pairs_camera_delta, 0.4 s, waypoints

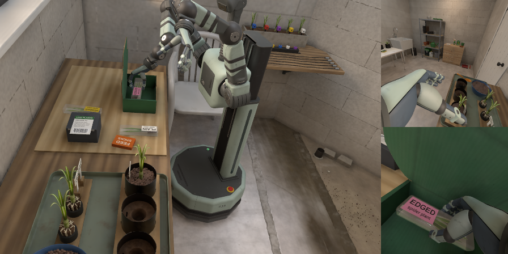R -265 -198 1523, -10 94 32, -99 -12 5, 42, tips 13 9 105, 18 62 106, 4 65 105, -10 68 102. L -65 -211 965, -66 75 -10, -69 -55 46, 81, tips 13 10 103, 18 -89 104, 3 -89 105, -11 -90 102. Base. Camera 903, 13 -77 -62

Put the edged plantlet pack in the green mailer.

R: position x=-6 y=+32 z=+24 grip=-14 thumb thumb_x=+1 thumb_y=+11 thumb_z=-1 index index_x=+0 index_y=-8 index_z=-2 middle middle_x=+0 middle_y=-3 middle_z=-1 ring ring_x=+0 ring_y=-1 ring_z=+0 | L: position x=+0 y=+0 z=+0 rotation rx=+0.0 ry=+0.0 rz=+0.0 | base forward=+1 left=+0 turn_left=+0.0
